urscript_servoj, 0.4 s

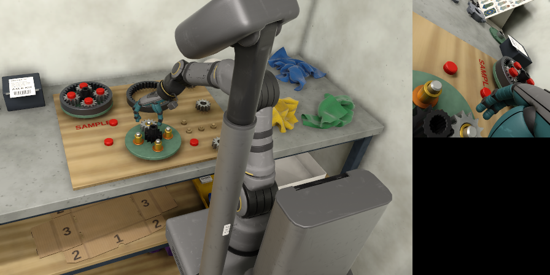R joints 0 10 10 108 37 41 -67, 479 148 70, 0 0 -100, 61 80 -1, 58, tips 12 4 105, 20 75 105, 5 75 105. Torso joints 447. Base. Camera -464 419 814, 69 -35 -63, -38 -92 10
servoj([0.0016, 0.1717, 0.1668, 1.8773, 0.6376, 0.7092, -1.1757])
rq_move(71)
set_thumb([0.012, 0.004, 0.105])
set_index([0.020, 0.075, 0.105])
set_middle([0.005, 0.075, 0.105])
set_torso([0.447])
set_base([0.000, 0.000, 0.0000])

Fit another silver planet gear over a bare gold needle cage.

servoj([0.1344, 0.0137, 0.0837, 1.9560, 0.7000, 0.9670, -1.4368])
rq_move(46)
set_thumb([0.012, 0.000, 0.105])
set_index([0.020, 0.078, 0.105])
set_middle([0.005, 0.078, 0.105])
set_base([0.000, 0.000, 0.0002])
